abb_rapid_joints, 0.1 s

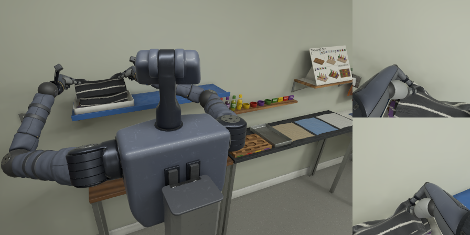R joints 87 20 -69 87 21 -55 123, 720 36 1489, 55 74 -38, 83 -49 26, 0, tips 15 39 125, 16 52 126, 7 45 63, -10 43 56, -22 42 51. L joints 65 47 -35 89 57 -42 74, 722 254 1482, 54 -75 -37, -84 -47 -26, 0, tips 15 -40 126, 17 -53 126, 7 -45 63, -10 -43 56, -22 -42 51. Torso joints 934. Base. Camera -455 174 1816, 83 -32 -45, -37 -93 -1
T_ROB_R: MoveAbsJ [86.6,20.4,-69.5,87.3,21.3,-54.8,123.1], vmax, fine, tool0;
T_ROB_R: g_MoveTo 0.0;
T_ROB_R: Set_thumb [15.0,39.0,125.5];
T_ROB_R: Set_index [16.4,52.4,125.8];
T_ROB_R: Set_middle [6.6,45.1,62.9];
T_ROB_R: Set_ring [-9.7,42.7,56.1];
T_ROB_R: Set_little [-21.7,41.6,51.2];
T_ROB_L: MoveAbsJ [64.6,47.5,-35.2,88.9,57.1,-42.1,73.9], vmax, fine, tool0;
T_ROB_L: g_MoveTo 0.0;
T_ROB_L: Set_thumb [15.1,-40.1,126.0];
T_ROB_L: Set_index [16.5,-53.1,126.0];
T_ROB_L: Set_middle [6.7,-44.7,62.6];
T_ROB_L: Set_ring [-9.8,-42.8,55.6];
T_ROB_L: Set_little [-21.8,-41.5,51.0];
Set_torso [934.1];
Set_base [0.0,0.0,0.0];

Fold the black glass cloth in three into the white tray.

T_ROB_R: MoveAbsJ [87.0,19.4,-69.4,83.8,20.6,-51.9,123.1], vmax, fine, tool0;
T_ROB_R: Set_thumb [15.8,51.2,121.6];
T_ROB_R: Set_index [18.2,40.6,122.2];
T_ROB_R: Set_middle [6.6,44.6,63.2];
T_ROB_R: Set_ring [-10.2,42.3,56.1];
T_ROB_R: Set_little [-21.3,41.7,51.3];
T_ROB_L: MoveAbsJ [66.4,45.3,-35.5,85.1,57.8,-40.9,71.5], vmax, fine, tool0;
T_ROB_L: Set_thumb [16.1,-54.2,121.8];
T_ROB_L: Set_index [18.4,-41.0,122.4];
T_ROB_L: Set_middle [6.7,-44.8,63.0];
T_ROB_L: Set_ring [-10.8,-42.6,55.7];
T_ROB_L: Set_little [-21.4,-41.5,51.1];
